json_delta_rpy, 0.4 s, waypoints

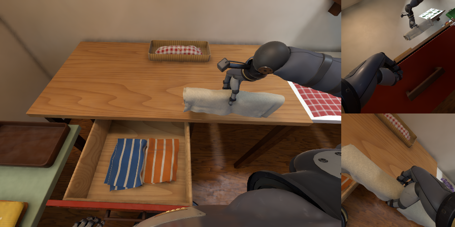R 424 -353 993, -12 4 -99, 95 -28 -13, 47, tips 17 3 124, 21 66 125, 4 65 126, -13 63 122, -28 86 109. L 182 209 782, 56 -55 -61, -43 43 -79, 0, tips 15 -43 124, 21 -53 125, 4 -51 125, -12 -51 121, -27 -53 109. Base. Head -18 54. Camera 120 -23 1406, 56 -18 -81, -31 -95 0

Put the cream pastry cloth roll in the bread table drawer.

{"right": {"position": {"x": -4.5, "y": 53.2, "z": -0.2}, "rotation": {"roll": 0.3, "pitch": 1.1, "yaw": 0.5}, "grip": 0.33, "thumb": {"thumb_x": -0.9, "thumb_y": 30.2, "thumb_z": -3.0}, "index": {"index_x": -0.4, "index_y": -14.9, "index_z": -4.6}, "middle": {"middle_x": 0.8, "middle_y": -8.5, "middle_z": -2.9}, "ring": {"ring_x": 0.6, "ring_y": -5.2, "ring_z": -1.7}, "little": {"little_x": 1.0, "little_y": 0.9, "little_z": 0.0}}, "left": {"position": {"x": -0.2, "y": 0.2, "z": 0.0}, "thumb": {"thumb_x": 0.9, "thumb_y": -3.7, "thumb_z": -1.4}, "index": {"index_x": -0.3, "index_y": 2.7, "index_z": -1.0}, "middle": {"middle_x": 0.1, "middle_y": 0.5, "middle_z": -0.2}, "ring": {"ring_x": 0.0, "ring_y": 0.1, "ring_z": 0.0}, "little": {"little_x": -0.1, "little_y": 0.1, "little_z": 0.0}}}
